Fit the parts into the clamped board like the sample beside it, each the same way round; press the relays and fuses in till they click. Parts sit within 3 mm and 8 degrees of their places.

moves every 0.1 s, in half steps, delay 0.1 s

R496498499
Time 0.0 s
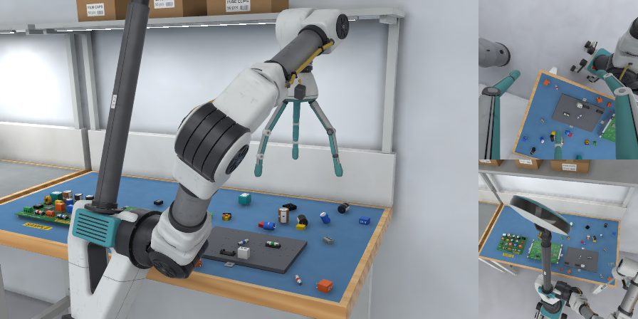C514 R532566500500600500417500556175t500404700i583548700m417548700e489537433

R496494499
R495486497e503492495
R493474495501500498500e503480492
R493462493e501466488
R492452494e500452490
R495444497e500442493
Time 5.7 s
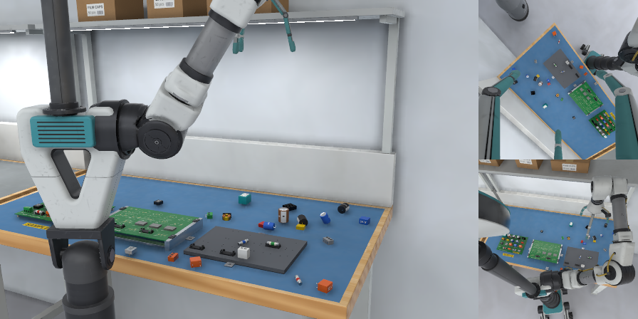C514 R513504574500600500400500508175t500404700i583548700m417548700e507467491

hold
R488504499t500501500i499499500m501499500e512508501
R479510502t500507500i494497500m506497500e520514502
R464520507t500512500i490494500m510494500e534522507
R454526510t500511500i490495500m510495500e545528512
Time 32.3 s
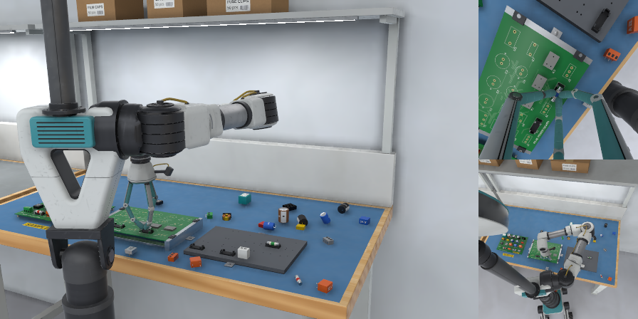C514 R427635587499600500458500409005t500488699i505505697m495505698e514548589

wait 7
R498498499
hold
hold
hold
Ri498497499m502497499
Rt500503499i501499500m499499500
Rt500499500i506501501m494501501
Rt500497501i508502502m492503502
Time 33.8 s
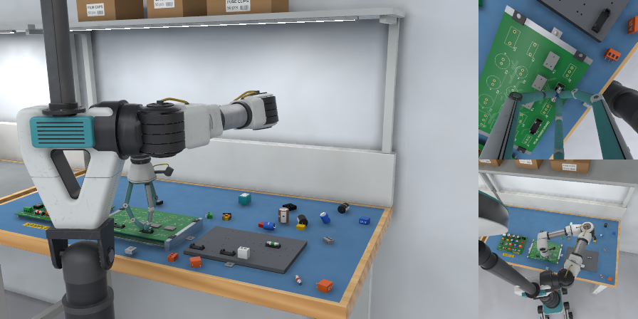C514 R427635587499600500458500409005t500488699i505505698m494505698e514548589

Rt500497500i508502502m492503502
Rt500497500i506502502m495502501
Rt500499500i502501500m499500500
R497498498i499500500
Ri499500500
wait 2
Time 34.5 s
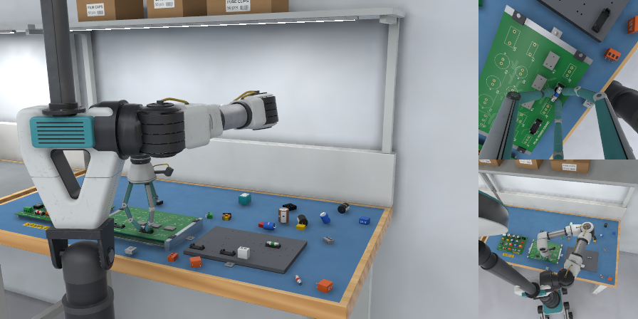C514 R426635587499600500458500409019t500484700i513508700m486508700e514548589

R498494499
R500488500
R500484500499500497500
R500484500
R498488499
R498494499500500500500
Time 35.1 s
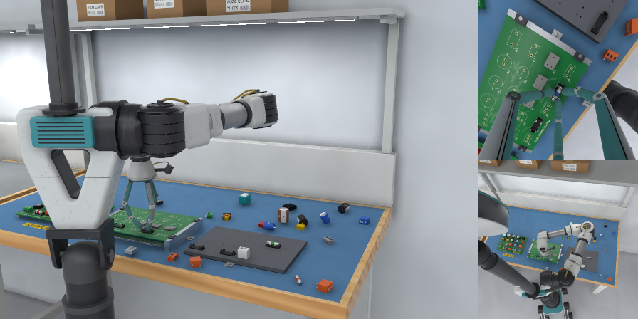C514 R427633587500600500458500409019t500484700i513508700m486508700e514547589

hold
hold
R497498498
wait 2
Rt500506500i495497500m505497500
hold
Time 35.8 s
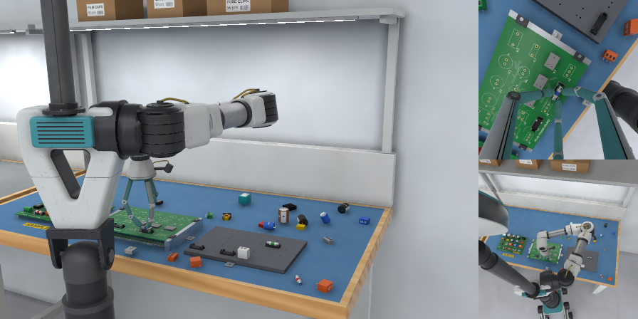C514 R427633587500600500458500409019t500484700i513508700m486508700e514547589

Rt500506500i495497500m505497500
Rt500506500i495497500m505497500
Rt500506500i495497500m505497500
Rt500506500i495497500m505497500
Rt500506498i493496497m507496497
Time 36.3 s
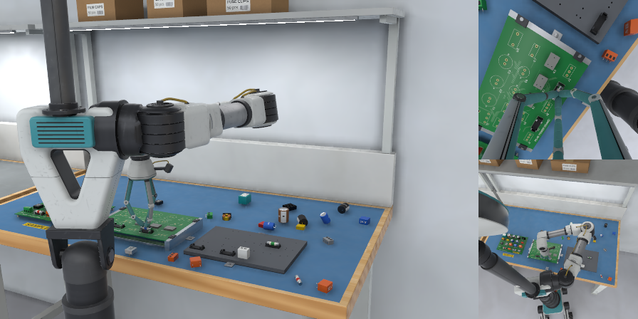C514 R427633587500600500458500409001t500494700i506503700m494504700e514547589

Rt500506498i492495497m508496497
Rt500507498m508495497
R498500499t500506498
hold
Rm507496497
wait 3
Ri493496497
R498500499
hold
hold
R498504499
R498508499t500505498
R498512499
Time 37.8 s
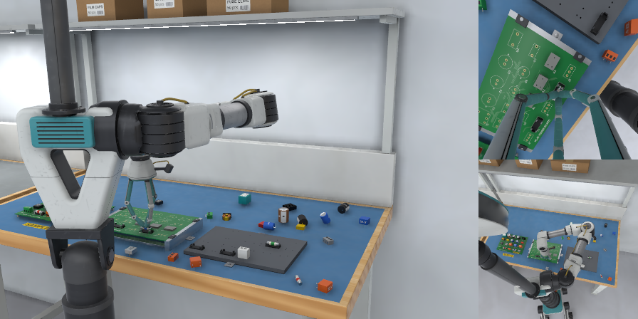C514 R427633587500600500458500409000t500496700i505504700m495504700e514547589

R498512499
R498512499t500508497i490493496m510493496
R498512499t500509497i488492495m512492495
R498512499t500510496i486490494m513491494
R498510499t500511496i485489493m515490493
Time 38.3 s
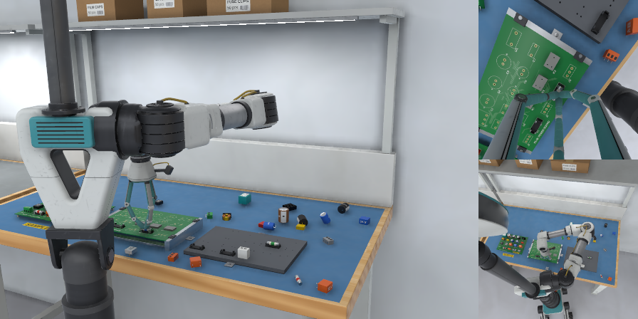C514 R427634587500600500458500409000t500496699i504505700m495504700e514548589

R498510499t500512495i484489492m516489492
Rt500513495i483488492m517488492
Rt500515494i481487491m518488491
Rt500516494i480486490m520487490
Rt500517494i479486490m521486490
Rt500518493i478485489m522485489
R499504497i476484488m523484488
R507478493496496499500t500520492i475483487m525484487
R519452486490490498500t500521491i474483486m526483486
R542454471478478497500t500521491i473483485m527483485
R565476452469468496500t500522490i472482484m529482484
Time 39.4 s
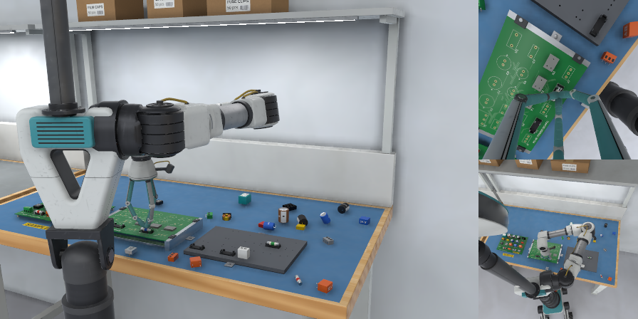C514 R428632586500600498460498408000t500497699i504504700m496503700e515547588

R582502442459460496500t500521491i473483485m527483485
R588514439455458498500t500520491i474484486m526484486
R589520438454458500500t500519492i475484487m525485487
R588520437454458502500i476485488m524485488e549524444
R588522437455458505500t500515494i480487490m520488490e546522444
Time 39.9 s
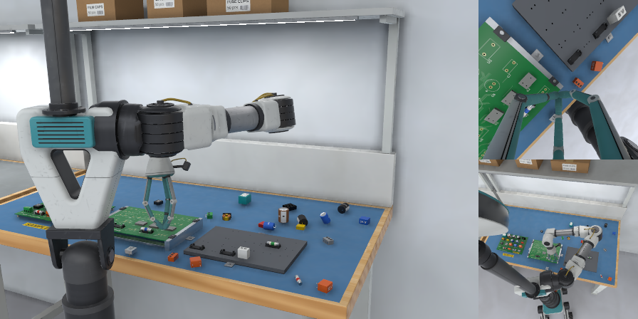C514 R445630574506596472485473405000t500497699i504504700m496503700e526550578

R584522439455460508500t500506498i491494496m509494496e538522449
R576520443458466508500t500503499i494496498m506496498
R563518451464472509500i494496498m506497498
R548522463473480508500
R534526472481486506500i494496497
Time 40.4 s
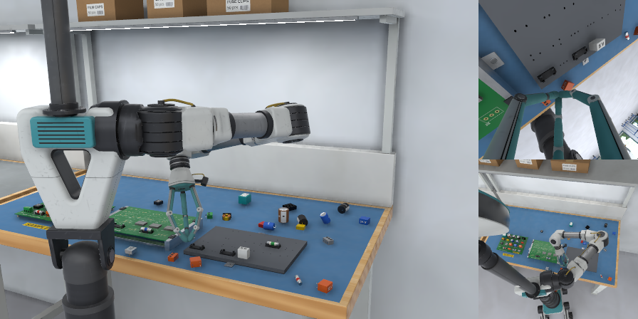C514 R463634560513583446512445417000t500496699i505504700m495504700e534554568

R519520484489492502500
hold
hold
hold
hold
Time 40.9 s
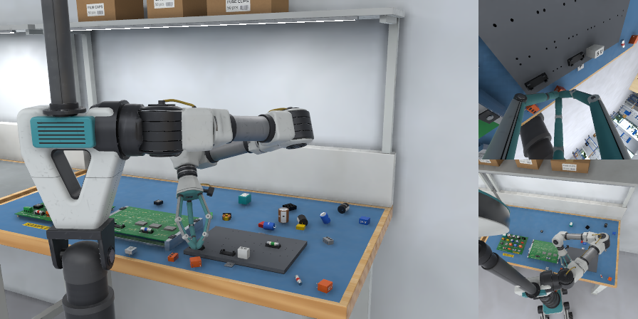C514 R468638556514579440518438424000t500496699i505504700m495504700e535557565

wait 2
Rt500510495i505503499m495503499
hold
Rt500510495i505502499m495502499
Rt500510495i506501499m494501499
Rt500510495i506502500m494502500
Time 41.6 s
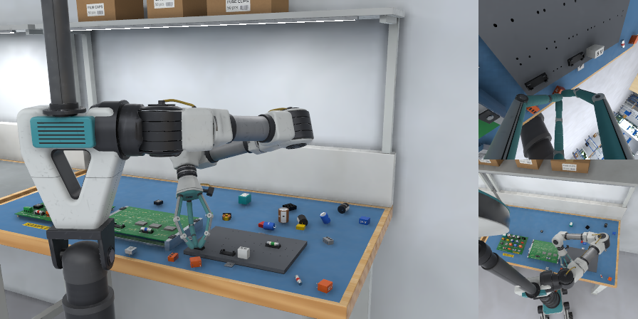C514 R468638556514579440518438424008t500505694i511508699m489508699e535557565

Rt500510494i507503500m494503500
Rt500510494i507504500m493504500
Rt500510494i507504500m493503500
Rt500510494i507504501m493504501
Rt500510494
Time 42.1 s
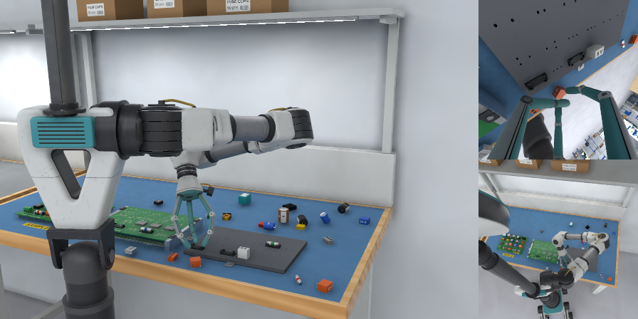C514 R468638556514579440518438424035t500522685i521513699m479512699e535557565

Rt500509493m497502500
Rt500509493i501500500
Rt500509493
Rt500509493
Rt500508492
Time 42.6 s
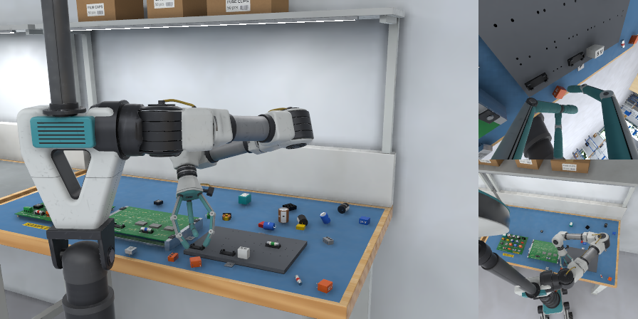C514 R468638556514579440518438424051t500538673i525514700m475515699e535557565

Rt500508492
Rt500508492
Rt500507492
Rt500505493
Rt500503495
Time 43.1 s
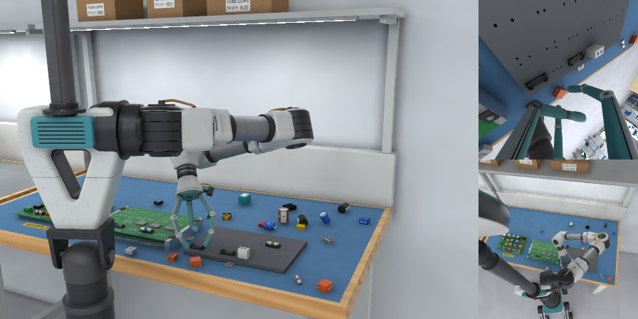C514 R468638556514579440518438424059t500551660i525514700m475515699e535557565

Rt500502495
hold
hold
hold
R497508491
R496520485
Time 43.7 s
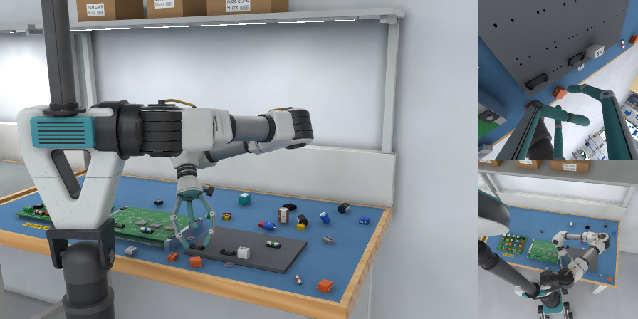C514 R468638556514579440518438424061t500553654i525514700m475515699e535557565

R494528477
R494528474
R494526477
R496524485
R496520492
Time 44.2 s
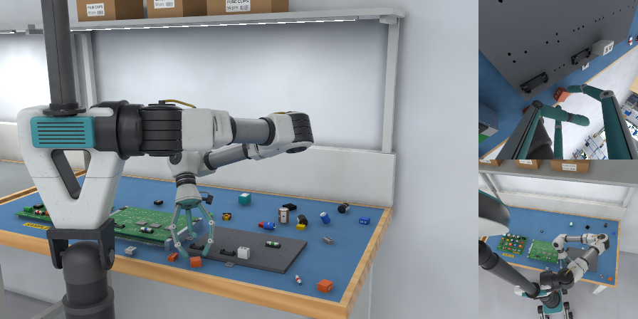C514 R467644552514579440518438424061t500553654i525514700m475515699e535560565

R498516496
hold
R498504499
hold
hold
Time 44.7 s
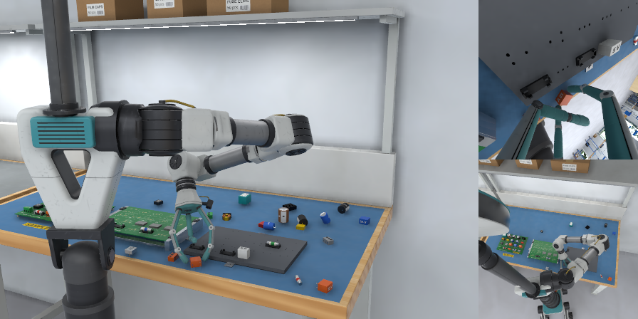C514 R467646552514579440518438424061t500553654i525514700m475515699e535561565

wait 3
Ri495497501m504497501
hold
Ri494497500m505497501
Ri493496499m506497500
Ri493496499m507496499
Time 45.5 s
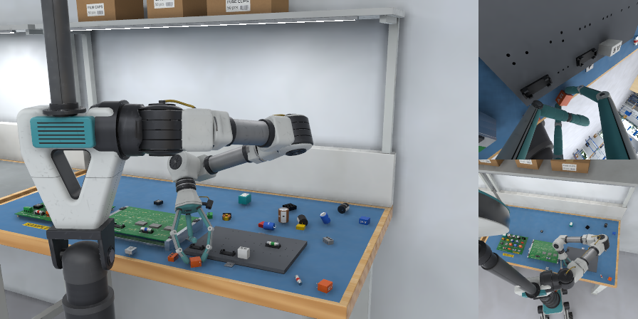C514 R467646552514579440518438424054t500553654i520511700m479512700e535561565

Ri493496499m507496499
Rm507497499
Rm507498499
Ri493498499
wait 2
R497490498
R497478498
R498468499
R499464497
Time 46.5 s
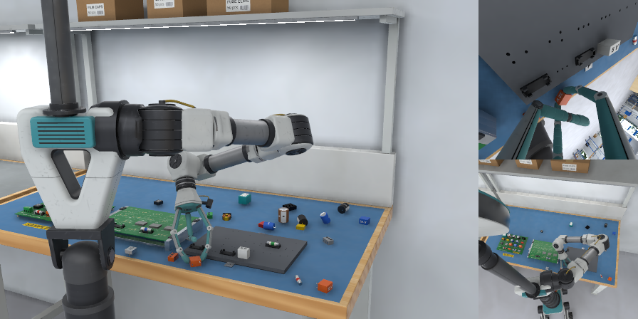C514 R467645552514579440518438424051t500553654i518509701m480510701e535561565

R499472497
hold
R497492498
hold
hold
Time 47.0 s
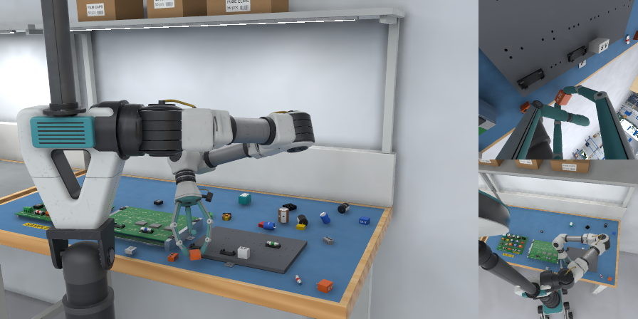C514 R467641552514579440518438423051t500553654i518509701m480510701e536559564

hold
hold
R492494512497488515500
R484488523493472531500e499496502
R478482536491458548500e498494503
R473478542492448558500
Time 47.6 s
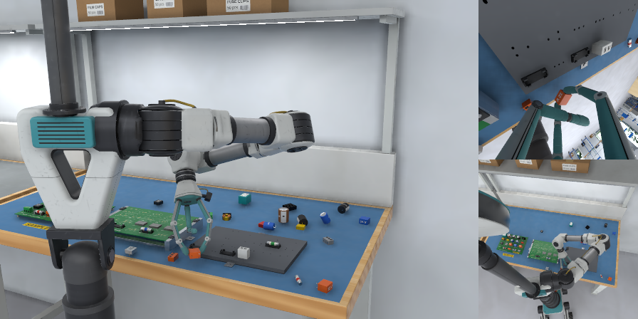C514 R466640553512579439527439426051t500553654i518509701m480510701e536559564

R471476546492444565500
R471476546493442566500
R471476546493442566500
R471476546495442567500
R471474546497442568500
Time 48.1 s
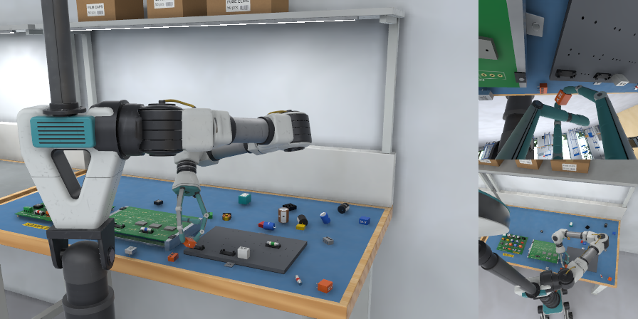C514 R460635563502578437576458450051t500553654i518509701m480510701e534559566

R474474545499444568500
R474474545501444569500
R475474543504444568500e492510509
R476474545505444569500e492508509
R478474546507446571500e492508509
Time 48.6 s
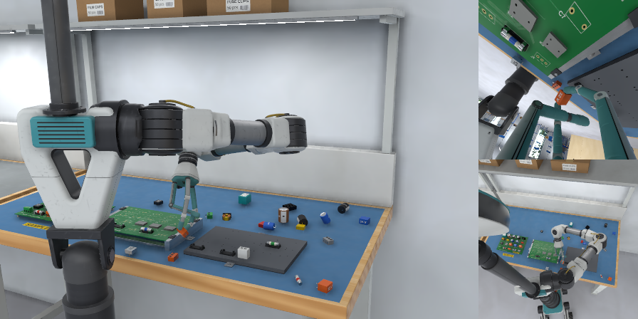C514 R454630572490575434599503489051t500553654i518509701m480510701e532562569

R478474546509446572500
R478476546511446571500
R478476546513446570500
R479476544514448571500
R479482544514450571500
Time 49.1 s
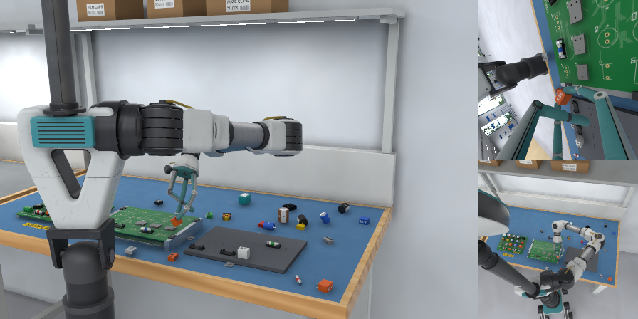C514 R449625582479571433582551528051t500553654i518509701m480510701e529565571

R482490543517452567500
R484498537517458560500
R486508531515466549500
R489522519509478533500
R494532508505488518500e492514504
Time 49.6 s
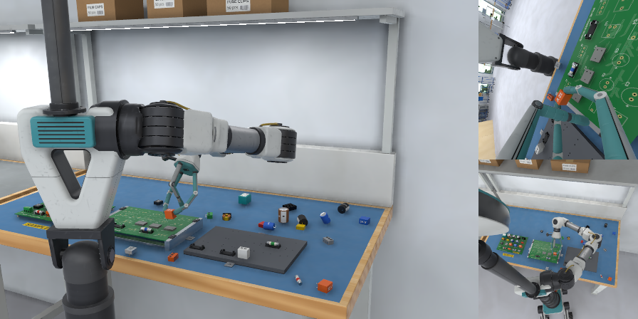C514 R445623591469566431537575555051t500553654i518509701m480510701e526570574

R496528502
hold
hold
hold
hold
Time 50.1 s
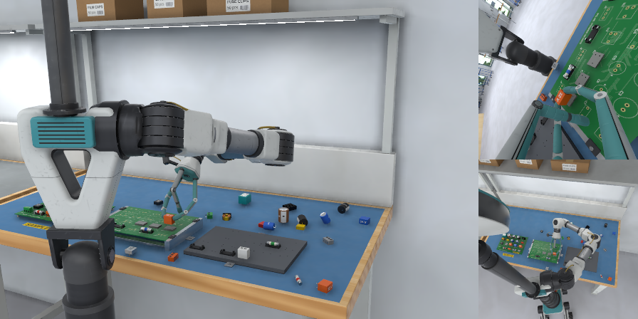C514 R444628593468565431528576558051t500553654i518509701m480510701e524572575

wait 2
R498500499499498502500
R500502500498498503500
R500504500497498505500
R500504500
R499504497
R498504496
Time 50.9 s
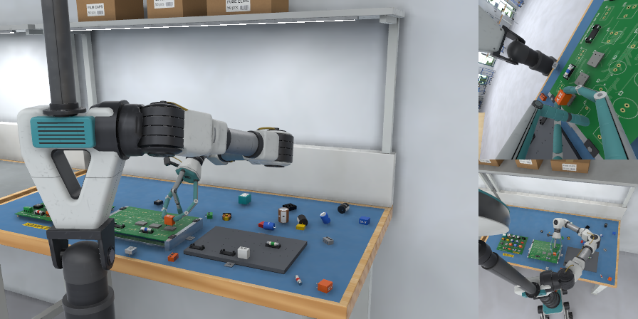C514 R444629593467563430526578557051t500553654i518509701m480510701e524573575

hold
R497502498
R498500499
R498500499
hold
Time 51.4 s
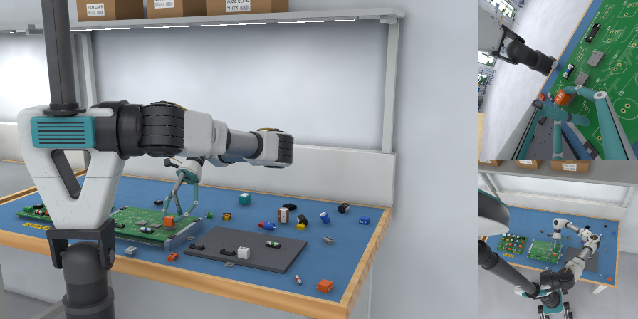C514 R444630593467563429526578557051t500553654i518509701m480509701e524574575

hold
hold
hold
hold
hold
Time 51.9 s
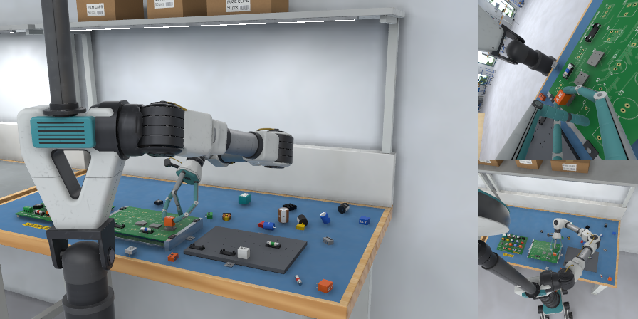C514 R444630593467563429526578557051t500553654i518509701m480509701e524574575

R497498498
R496498495
hold
hold
hold
hold
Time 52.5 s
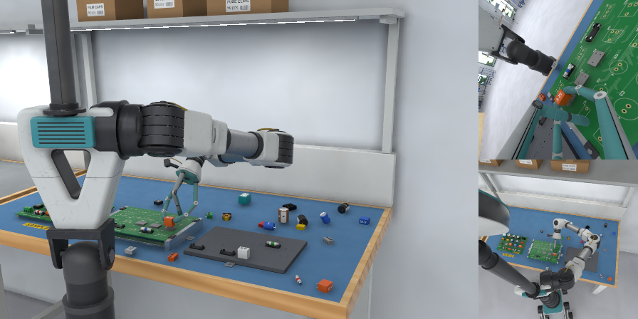C514 R444630592467563429526578557051t500553654i518509701m480509701e524574575

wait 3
Ri506503500m494503500
hold
Ri505503499m495503499
Ri504503499m496503499
Ri502503499m499502499
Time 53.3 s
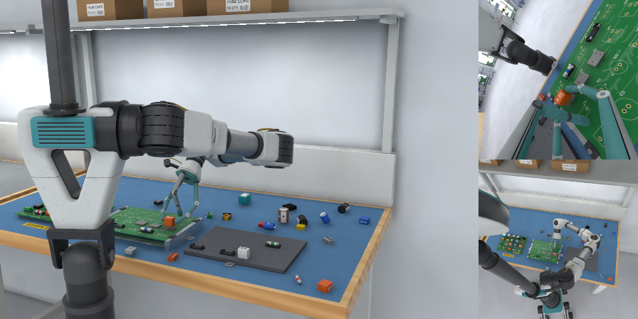C514 R444630592467563429526578557059t500553654i523511701m475512701e524574575

hold
Rm501501499
hold
Rm501501500
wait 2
R497488498
R497478498
R498468499
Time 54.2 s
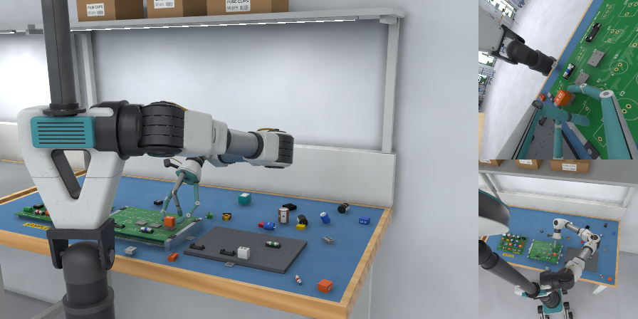C514 R444629592467563429526578557061t500553654i525514700m475515700e524574575

R497466498504500498500
R496472492522500489500
R494480488545500478500
R493488483563500468500
R491492482573502465500
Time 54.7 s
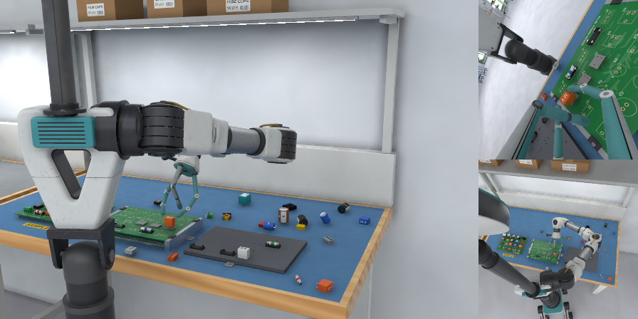C514 R444625592471572437530570565061t500553654i525514700m475515700e527569573

R489494480574502466500
R488496482572500467500
R490498483568500469500e508458498
R489500485558500472500e500464510
R492500490540500481500
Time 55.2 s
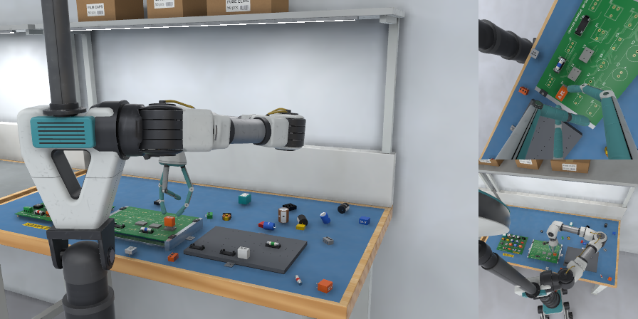C514 R444626592492598482541519589061t500553654i525514700m475515700e531559571

R495498494
hold
hold
R498498496500500500500
hold
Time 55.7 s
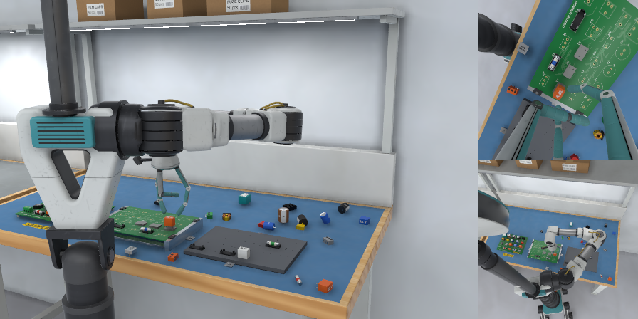C514 R444626592500600500542500591061t500553654i525514700m475515700e530556573

hold
hold
R498498499i493496500m506496500
Ri496498501m504498501
Ri496498501m504498501
Ri495498501m504498501
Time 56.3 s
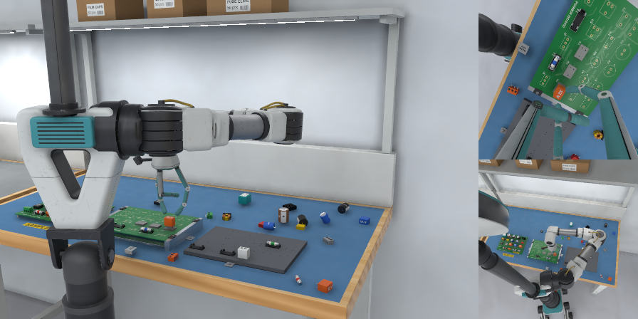C514 R444626592500600500542500591055t500553654i521512700m479512700e530556573

Ri494497500m505497500
Ri494496500m506497500
Ri493496499m506496500
Ri493496499m506496500
Ri493496499m506496499
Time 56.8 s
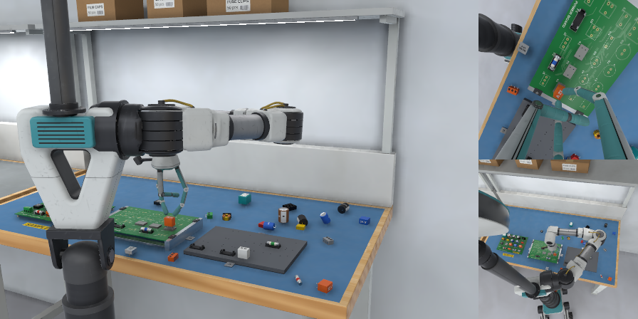C514 R444626592500600500542500591044t500553654i513508701m486508701e530556573

Ri495497499m507496499
hold
hold
hold
R497504498
R497508498
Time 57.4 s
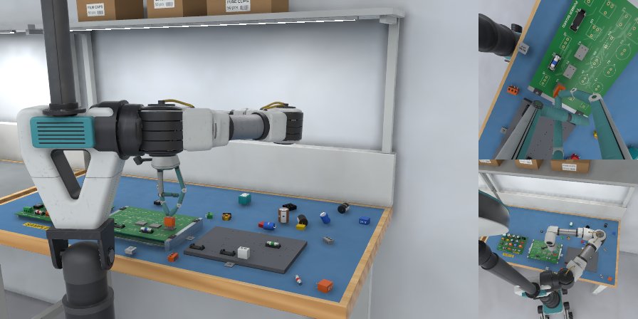C514 R444626592500600500542500591032t500553654i506504700m494503700e530556573

hold
hold
hold
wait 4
R497502498
R497506498
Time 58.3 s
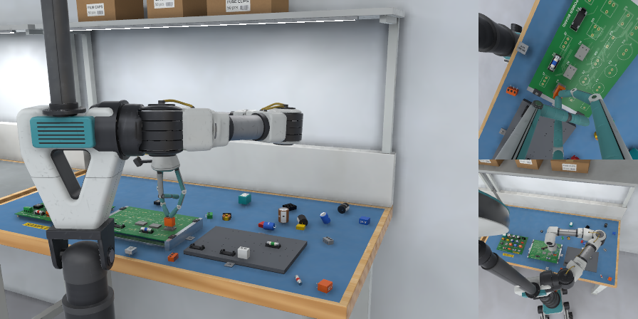C514 R444627592500600500542500591032t500553654i506504700m494503700e530556573

R497512498
R498514499i499500500
R498516499i498500500m500501500
R498516499i498500501
hold
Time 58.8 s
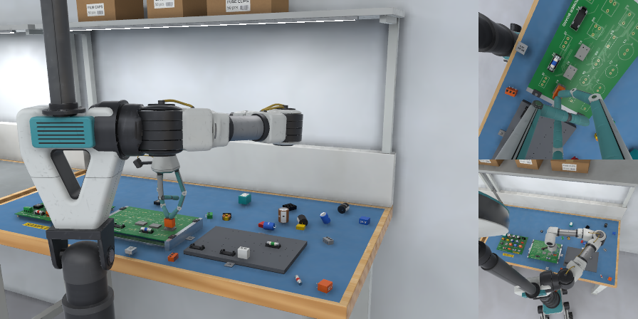C514 R444629592500600500542500591031t500553654i505503699m493502699e530557573

R498514499m503502500
R498516499i501502502
hold
hold
hold
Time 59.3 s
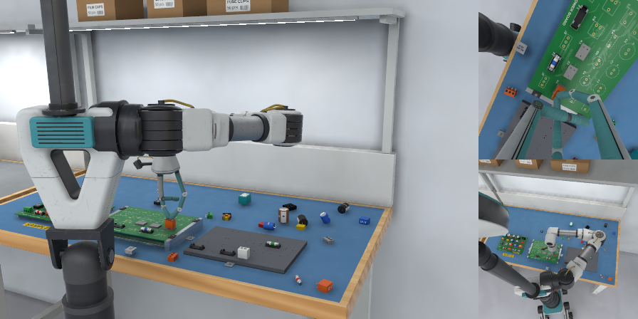C514 R444629592500600500542500591030t500553654i502501698m492501698e530557572

R498516499
R498520499
R498524496
R498524496
R501522496
R501524496i500501501
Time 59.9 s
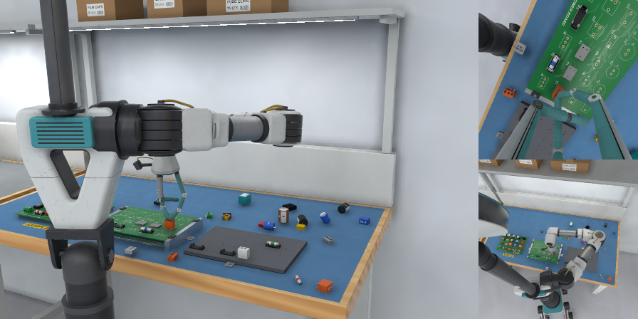C514 R444630592500600501542500591030t500553654i504502698m494502698e530558572

hold
R501526496i500501502m501501501
R499526494
R499526494
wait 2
R489488485497500498500
R473456472
R444456444496496492500
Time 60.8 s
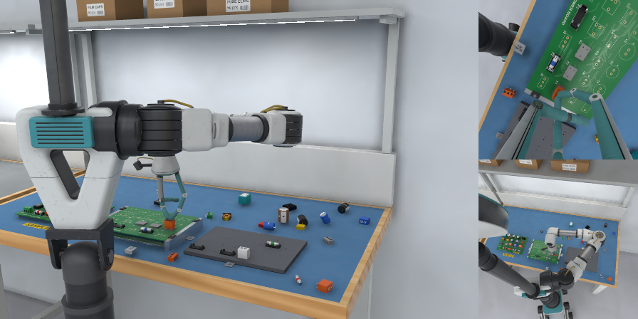C514 R444630592500600501543499591031t500553654i505503698m495503698e530558573

R417474420495496489500
R402504403494494488500
R424512428
R458508459498498496500
R487502484
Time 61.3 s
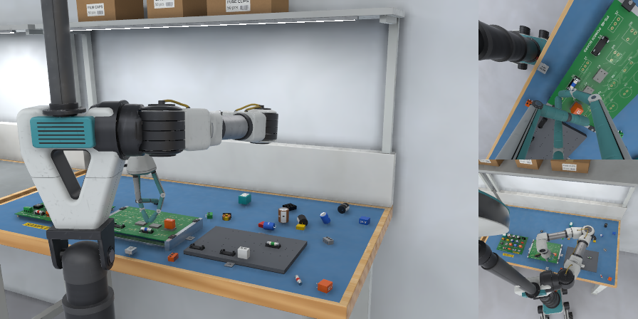C514 R429627577506600497540500592032t500553654i506503700m494503699e512559589

hold
hold
hold
hold
R455510459499498494500
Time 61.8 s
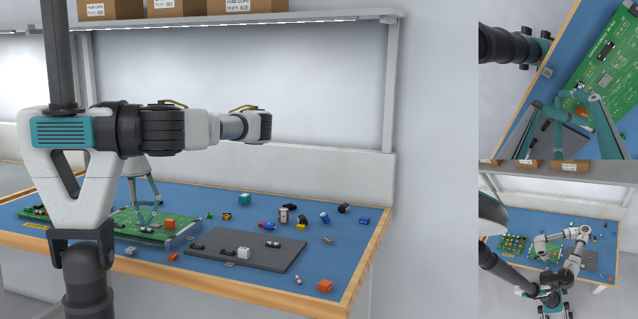C514 R428627575507600497540500592032t500553654i506503700m494503699e510560591

R420522425497496491500
R412532420497494491500
R433532442497496493500e401522541
R467524467e454502517
hold
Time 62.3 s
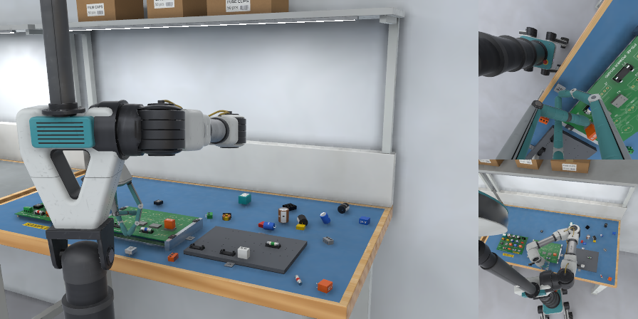C514 R416632564512599496537500593032t500553654i506503700m494503699e490565601

R499504494500500500500
R499500497
hold
hold
hold
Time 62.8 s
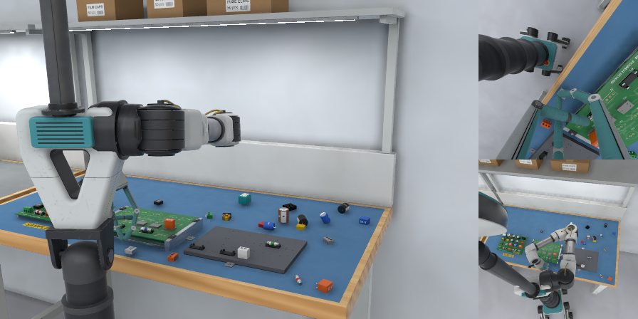C514 R415633563512599495537500593032t500553654i506503700m494503699e487564602

R497498498
Ri504502499m495503500
hold
Ri504502499m495503500
Ri505503500m494503500
Ri506503500m494503500
Ri506504500m494504500
